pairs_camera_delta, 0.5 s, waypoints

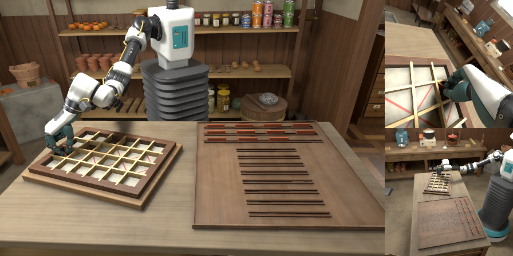R -418 74 873, 3 88 48, -87 26 -42, 1, tips 15 40 125, 21 56 125, 4 55 124, -9 38 59, -21 38 55. Base. Camera 531, -3 -87 -50

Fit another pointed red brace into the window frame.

position x=+0 y=+0 z=+0 rotation rx=-0.1 ry=+0.0 rz=+0.0 grip=+8 thumb thumb_x=+3 thumb_y=-5 thumb_z=-1 index index_x=-1 index_y=+4 index_z=+0 middle middle_x=+1 middle_y=+4 middle_z=+0 ring ring_x=+0 ring_y=+0 ring_z=+0 little little_x=+1 little_y=+0 little_z=+0 | base forward=+0 left=+0 turn_left=+0.0
